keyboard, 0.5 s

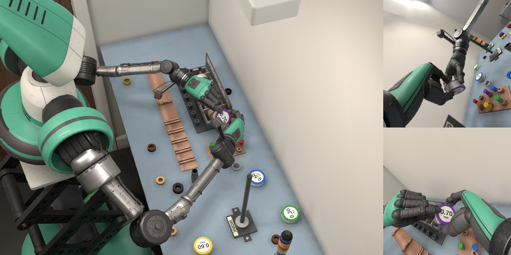R 103 1396 1078, -40 47 79, 89 0 46, 52, tips 15 12 124, 24 79 125, 6 79 125, -10 43 56, -22 42 51. L 84 1376 1096, 69 65 -31, -35 68 64, 10, tips 15 -28 124, 16 -62 126, 7 -44 67, -9 -40 59, -21 -40 54. Base. Camera 1540, 0 80 60, 100 0 0

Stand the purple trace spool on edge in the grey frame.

R> d1 f1 s2 z10 thumb 0 -15 0 index 0 12 0 middle 0 11 0 ring 0 -1 2 little 0 -1 2 L> a1 r1 x10 middle 0 0 -4 ring -1 -1 -3 little 0 -1 -3
